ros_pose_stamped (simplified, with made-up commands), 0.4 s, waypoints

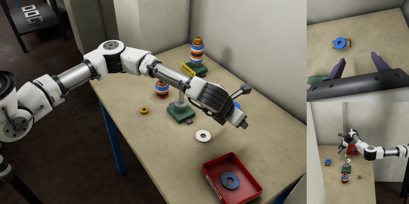R 841 -295 95, 61 0 -79, 0 -100 0, 78. Base. Camera 307 -588 716, 41 59 -69, 80 -60 -4
pose: {position: {x: 0.8410, y: -0.2952, z: 0.0951}, orientation: {x: -0.946, y: 0.002, z: -0.324, w: 0.001}}
gripper: {position: 0.0777}
base: {forward: 0.0000, left: 0.0000, turn_left: 0.000}

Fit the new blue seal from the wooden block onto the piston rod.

pose: {position: {x: 0.9133, y: -0.2368, z: 0.0872}, orientation: {x: -0.946, y: -0.001, z: -0.325, w: 0.002}}
base: {forward: -0.0002, left: -0.0002, turn_left: 0.000}
